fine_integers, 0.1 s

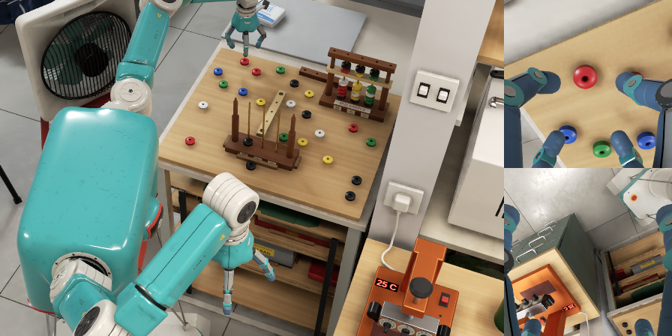R 349 -296 1198, 0 0 -100, 0 100 0, 126, tips 0 -73 123, 72 0 123, 0 72 123, -72 0 123. L 314 756 842, 0 -1 -100, 100 10 0, 62, tips 0 38 123, 37 0 123, 0 -38 123, -37 0 123. Base. Camera 402 -1031 2349, -2 65 -76, 100 6 3
34896,-29623,119756,7,31397,-3,12610,0,-7256,12322,7239,0,12327,0,7238,12328,-7238,0,12328,31382,75633,84210,21103,23239,-81,6196,0,3771,12336,3733,0,12333,0,-3764,12339,-3738,0,12337,0,0,0

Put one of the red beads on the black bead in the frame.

34902,-29634,119752,7,31403,-5,12610,0,-7253,12323,7235,0,12329,0,7235,12329,-7235,0,12329,31337,76176,84027,21271,23211,-37,6260,0,3780,12334,3746,0,12329,0,-3778,12335,-3747,0,12330,24,1,-5
